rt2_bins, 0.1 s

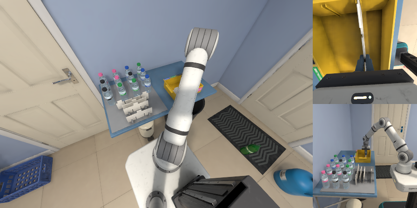R 433 -437 66, 1 0 -100, -100 7 -1, 6. Base. Camera -13 113 692, 52 -30 -80, -50 -86 0

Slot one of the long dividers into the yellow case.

0 128 128 128 128 128 128 199 128 128 128
